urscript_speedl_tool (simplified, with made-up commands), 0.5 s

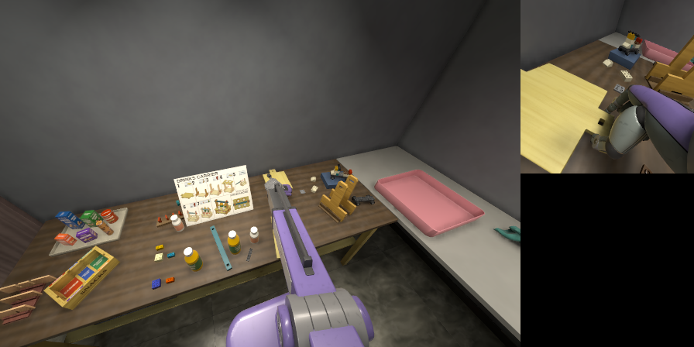R 150 868 763, -9 94 32, 96 0 27, 20, tips 20 18 122, 18 73 123, 7 33 70, -8 28 65, -17 31 57. Base. Camera 897, 0 67 74, 100 0 0

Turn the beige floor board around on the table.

speedl(in_tool([0.024, -0.001, 0.008, 0.00, 0.00, 0.00]), a=5)
rq_move(242)
set_thumb([0.000, 0.000, 0.000])
set_index([0.000, 0.000, 0.000])
set_middle([0.000, 0.000, 0.000])
set_ring([0.000, 0.000, 0.000])
set_little([0.000, 0.000, 0.000])
set_base([0.000, 0.000, 0.000])
